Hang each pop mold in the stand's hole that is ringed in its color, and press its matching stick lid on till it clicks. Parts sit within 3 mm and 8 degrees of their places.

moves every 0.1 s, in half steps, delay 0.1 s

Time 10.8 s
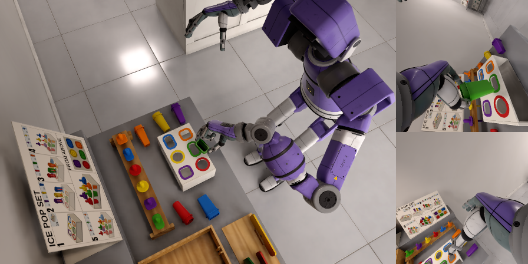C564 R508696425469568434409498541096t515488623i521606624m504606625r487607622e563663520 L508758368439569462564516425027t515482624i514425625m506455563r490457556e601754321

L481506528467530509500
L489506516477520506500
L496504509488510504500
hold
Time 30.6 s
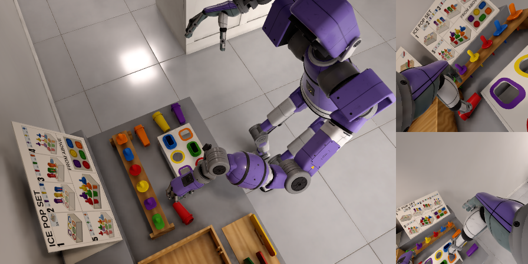C564 R508696425469568433409498540096t515488623i521606624m504606625r487607622e563663520 L491785323496599486591510540040t515491624i515415625m506457574r490460566e586764339

L508546450522456496500
L506536467517468497500
L501520484508482498500
L499508494503494499500
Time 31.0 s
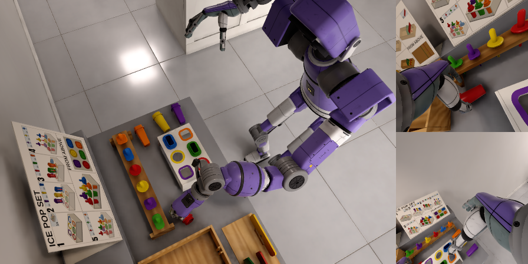C564 R508696425469568434409498540096t515488623i521606624m504606625r487607622e563663520 L493793315500600499578500562040t515491624i515415625m506457574r490460566e584764341

hold
hold
L500506500t500497500i500503500
L500516500t500495500i500505500
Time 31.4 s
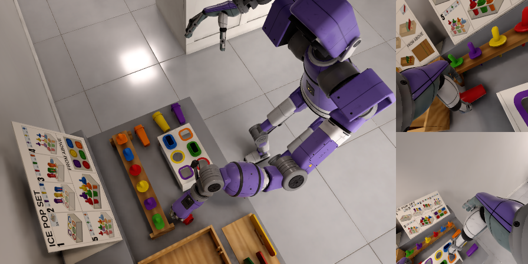C564 R508696425469568434409498540096t515488623i521606624m504606625r487607622e563663520 L492793315500600500578500563039t515491624i515416625m506457574r490460566e584764341

L502528501i500505500
L502534501t500496500i500505500
L500534500t500501500i500501500
L500530500t500495500i500506500m500500499r500500499
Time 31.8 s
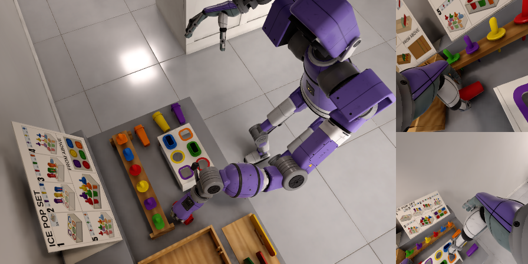C564 R508696425469568433409498540096t515488623i521606624m504606625r487607622e563663520 L493800315501600500578500563032t515486624i515422626m506457574r490460566e585766342

L500522500t500499500i500501500m499500500r500500501
L501512498t500495500i500505500m499500500r500501500
Lt500499500i500498500m500500501r500500501
L500502500
